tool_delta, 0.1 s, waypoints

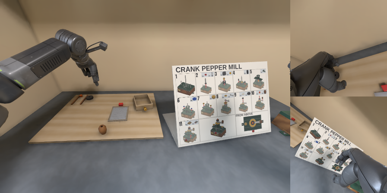R 321 65 188, 0 100 0, -1 0 100, 36, tips 15 21 124, 23 72 125, 6 72 126, -10 40 66, -21 39 60. L -257 222 530, 10 99 4, 30 1 -95, 32, tips 15 -14 124, 15 -79 125, 6 -44 74, -10 -40 66, -21 -39 59. Base. Head 0 17. Camera 368, 0 52 86, 100 0 0

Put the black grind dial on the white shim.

R500500500500500500499t500500500r500500499l501500500 L437464569499490503499t500500500i500500500m500500499r500500500l500500499 B500499500 E500501
